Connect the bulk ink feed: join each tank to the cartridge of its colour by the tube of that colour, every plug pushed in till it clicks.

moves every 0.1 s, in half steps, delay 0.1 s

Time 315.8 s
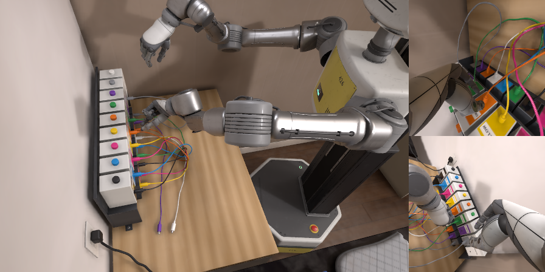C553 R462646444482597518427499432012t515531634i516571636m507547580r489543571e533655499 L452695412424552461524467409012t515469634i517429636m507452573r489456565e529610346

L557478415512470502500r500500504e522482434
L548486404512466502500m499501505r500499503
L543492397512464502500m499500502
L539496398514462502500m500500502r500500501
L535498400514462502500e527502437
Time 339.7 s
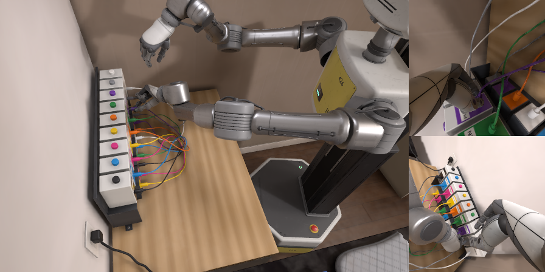C553 R462645443482596519427500432012t515531634i516571636m507547580r489543571e533654497 L437703442420554473523486404001t516462634i517438636m507452567r489453560e525630365

L491496495t504487496
L489496492t504485495i502516494
Lt505482494i503518493
Lt505479492i504521491
L493498493t505476491i504523490
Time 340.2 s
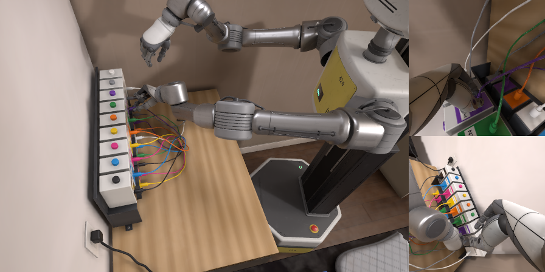C553 R462645443482596519427500432012t515531634i516571636m507547580r489543571e533654498 L436703442420554474522486404001t516462634i517438636m507452567r489453560e525631366

Lt505474489i504526488
Lt506473489i503528487
L495498495t506470486i502532483
L491498493t507467485i505534482
L488496488t507466484
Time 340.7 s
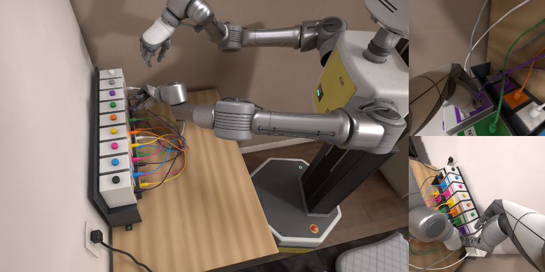C553 R462645443482596519427500432012t515531634i516571636m507547580r489543571e533654497 L436703442420554474522486404000t517462634i517438636m507452567r489453560e525631366

L484494484
L480494483i507534482
L478496483
L477496480t504467484i507535481
Lt504467484
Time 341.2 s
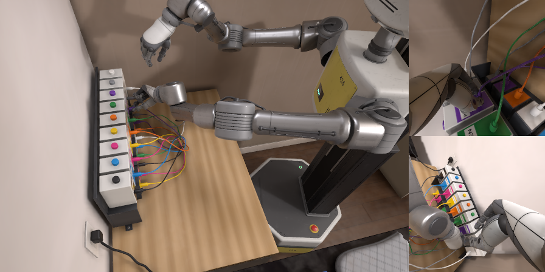C553 R462645444482596519427500432012t515531634i516571636m507547580r489543571e533654498 L435702442420555474522486403000t517461633i517438636m507452567r489453560e525631366

Lt504467484
Lt504467484
Lt504467485
L482498483t502476490i504526488
L493498491t501493498i501508498e501498508
L504500501t500501500i499500500e501498510
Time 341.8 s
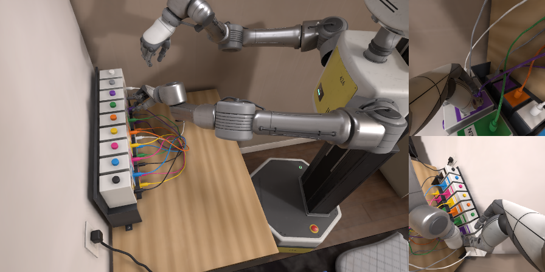C553 R462645443482596519427500432012t515531634i516571636m507547580r489543571e533654497 L435702441420555474522486403000t517461633i519437636m507452567r489453560e525631365

L506500503i499500500
Li500500499
Lt500500499i500500499
L506496499t499503499i499497499
L512498500t499504500i499496500
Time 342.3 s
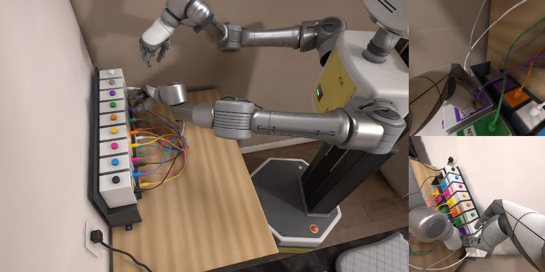C553 R462645443482596519427500432012t515531634i516571636m507547580r489543571e533654497 L435703441420554473523486404004t516464633i518435636m507452567r489453560e525630366

L518502503
L520502503t500501501m500500502r500502504
L518502503m500501507r500501505
L512500500m500501505r500501506
Li500501500m500501508r500501506
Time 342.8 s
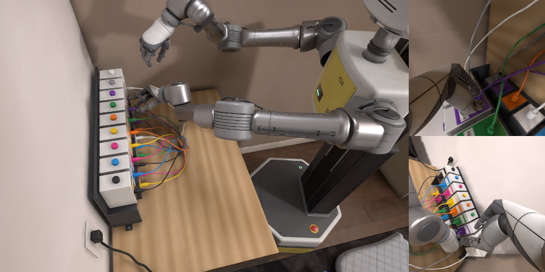C553 R462645443482596519427500432012t515531634i516571636m507547580r489543571e533654498 L439703442420554473523486404009t516467634i517431636m507453572r489454564e525630365

hold
Lm500500505r500502504
hold
Lm500500502
L504498499
hold
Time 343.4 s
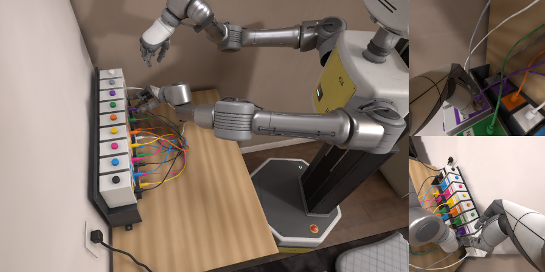C553 R462645443482596519427500432012t515531634i516571636m507547580r489543571e533654497 L439704442420554473523486404008t516467634i517432636m507453579r489457571e525630365

L503498496
hold
L502498498
Lt500501500i500502499
Lt500497501i500505500
Lt501496500i500505500
Lt501495500i500505500
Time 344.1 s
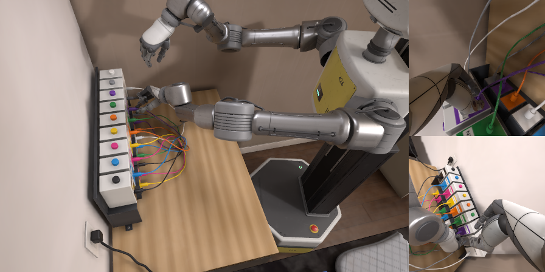C553 R462645443482596519427500432012t515531634i516571636m507547580r489543571e533654497 L439704442420554473523486404007t516467634i517434635m507453580r489457571e525630365

Lt501495500i501506500
Lt501496500i501505500
Lt501496500i501506500
Lt500499499i500503499
Lt501493498i501508497m500500499r500500499
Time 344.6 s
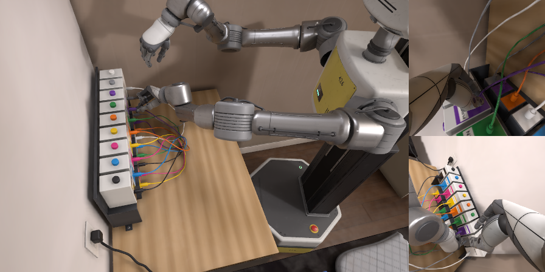C553 R462645443482596519427500432012t515531634i516571636m507547580r489543571e533654498 L439704442420554473523486404000t517460635i518440636m507453580r489457571e525630365

Lt501488497i502512496m500500497r500500497
Lt501486496i502514495m500500496
Lt501487496r500500497
Lt501487496m500500497r500500497
Lt501487496m500500497r500500497
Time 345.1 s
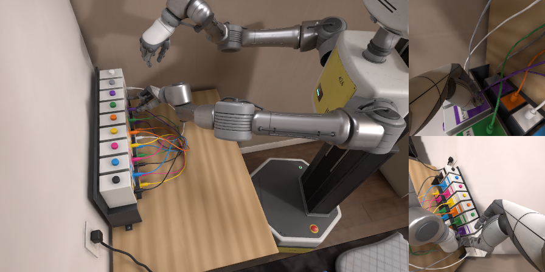C553 R462645443482596519427500432012t515531634i516571636m507547580r489543571e533654498 L439704442420554473523486404000t517459635i518442636m507453576r489457568e525630365

Lt501487496m500500497r500500497
Lt501487496m500500497r500499497
hold
L498496498t501487496m500500497r500499497
L497496495
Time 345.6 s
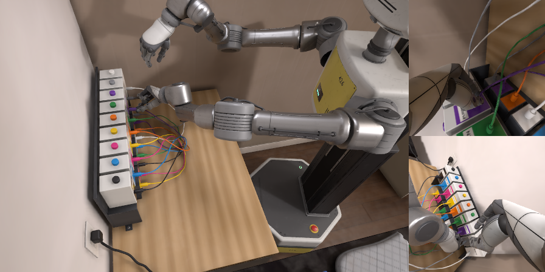C553 R462645443482596519427500432012t515531634i516571636m507547580r489543571e533654497 L439704442420554473523486404000t517459635i518442636m507453571r489456563e525630365

L493494495
L489492492t501487496m500499498r500498499
L489492492
hold
hold
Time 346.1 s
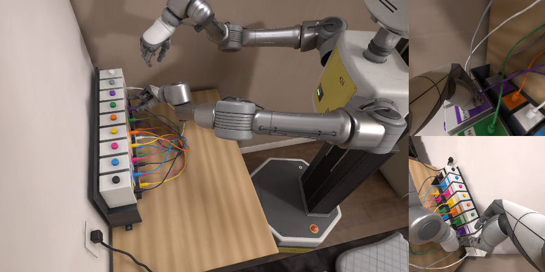C553 R462645443482596519427500432012t515531634i516571636m507547580r489543571e533654498 L439703442420554474522486404000t517460635i518442636m507452568r489454560e525630365

hold
L490500497
L488500498
L486500496
L485496490
L482496487
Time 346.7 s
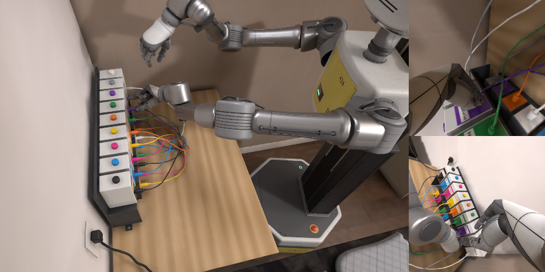C553 R462645443482596519427500432012t515531634i516571636m507547580r489543571e533654497 L439703443420554474522486404000t517460635i518443636m507452568r489454560e525630366

L478496485
L476496484
R498500498500500498500 L474496482
hold
hold
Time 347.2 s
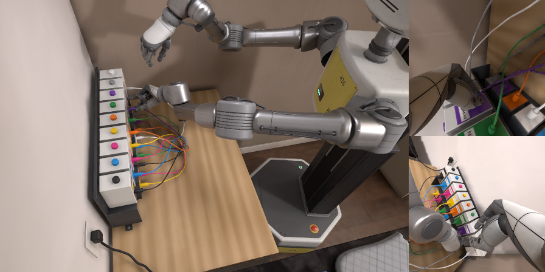C553 R462645443482597519427500432012t515531634i516571636m507547580r489543571e533654497 L438703442420555474522486403000t517460635i518443636m507452568r489454560e525630365

hold
L472498484
L468496481
hold
hold
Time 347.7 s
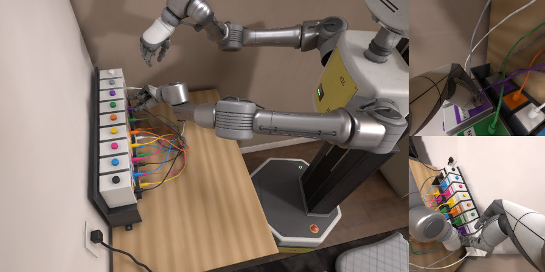C553 R462645443483597519427500432012t515531634i516571636m507547580r489543571e533654497 L437703442421555474522486403000t517460635i518443636m507452568r489454560e525631366

hold
hold
L486498488
L495498493
L504500501
L512500504
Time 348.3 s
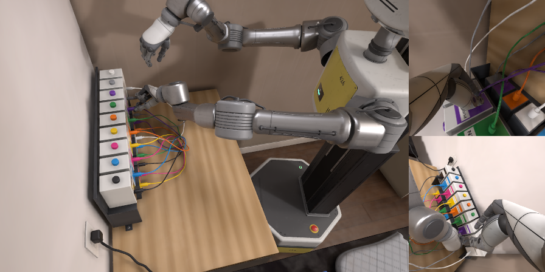C553 R462645443483597519427500432012t515531634i516571636m507547580r489543571e533654497 L437703442420554474522486404000t517460635i518442636m507452568r489454560e525631365

L512500504
hold
hold
Lt501489496i502511496m500500501r500500501
L506498503t499499498i500500499m500499504r500502504
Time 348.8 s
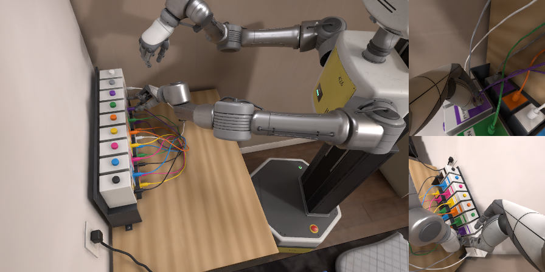C553 R462645443483597519427500432012t515531634i516571636m507547580r489543571e533654497 L438703442420554473523486404000t517460635i518442636m507452568r489454560e525631365

Lt498510499i499488500m500501510r500503508
L508496503t498513500i499483500m500500507r500500507
L516488504t498512500r500501506
L525478506t499506500m499500502r500501504e502476500
L542466506t500501500e503462494
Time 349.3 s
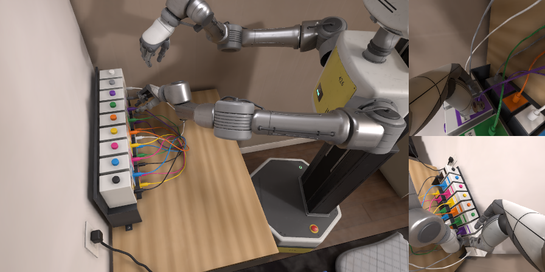C553 R462645443483597519427500432012t515531634i516571636m507547580r489543571e533654497 L439703443420554473523486404016t515472634i517427636m507452577r489456569e525630365

L555456500m500500502e503450490
L568454477500492498500m500500502
R504498499 L573456454501482496500
L573464430501472494500
L570470419501468492500
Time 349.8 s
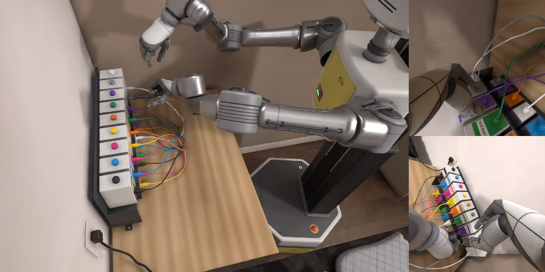C553 R462645443483597519427500432012t515531634i516571636m507547580r489543571e533654497 L453693440422555470528487405018t515473634i517425636m507453580r489457572e527616360

L567474413501466490500e516448462
L563476410501464490500e517448466
L561478410499460490500
L559478409499458490500
L557480409501458490500
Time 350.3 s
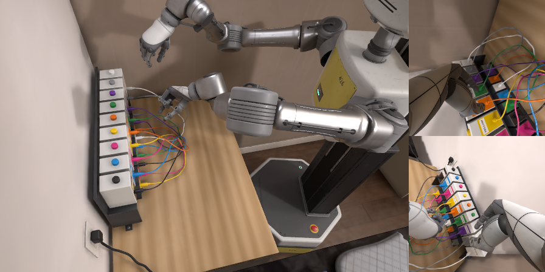C553 R462645443483597519427500432012t515531634i516571636m507547580r489543571e533654497 L470687418438561451553486416018t515473634i517425636m507453580r489457572e531603348

L556482407501458490500e520468462
L556482407502458488500e523464465
L553482409500458488500
L553482409499458490500
L553484409501458490500
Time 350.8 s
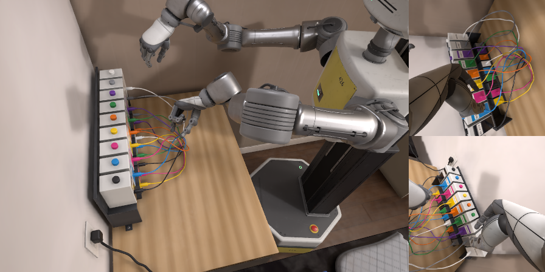C553 R462645443483597519427500432012t515531634i516571636m507547580r489543571e533654497 L485682394464566435577482439018t515473634i517425636m507453580r489457572e536595337

L554484407501458490500e527478453
L552484404502460488500e533474454
L554484403502460488500e536480449
L556486403501460490500e537486443
L557488401499460490500e539490441
